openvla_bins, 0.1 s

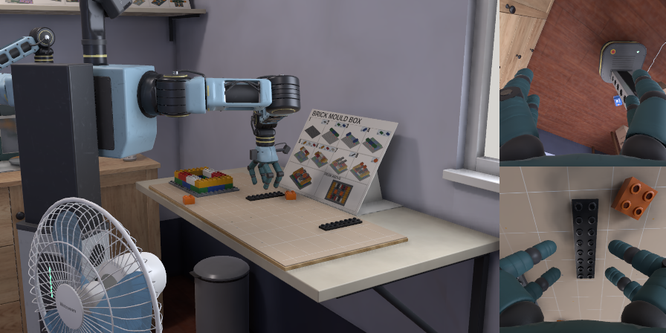R 50 63 1847, 0 98 22, 48 19 -86, 54, tips 19 -35 118, 19 35 118, -19 35 118, -19 -35 118. L -679 -208 1932, 1 98 22, 90 9 -43, 112, tips 19 66 131, 19 -66 131, -19 -66 131, -19 66 131. Base. Camera 510, -1 -98 -22

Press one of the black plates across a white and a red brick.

128 135 129 128 128 128 94 128 131 126 128 125 126 128 125 126 128 131 126 128 128 128 128 128 128 255 128 128 128 128 128 128 128 128 128 128 128 128 128 128 128
